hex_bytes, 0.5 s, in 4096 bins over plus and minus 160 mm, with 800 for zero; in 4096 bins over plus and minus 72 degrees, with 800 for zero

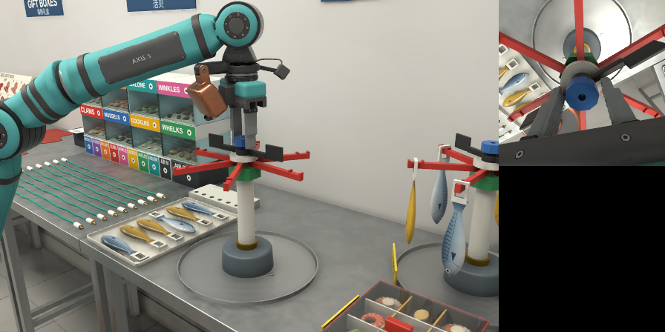R -18 237 907, 0 100 0, 49 0 -87, 47. Base. Camera 528, -1 31 95, 100 3 0

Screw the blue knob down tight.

8067FB7FB7F57FC16B923800800800
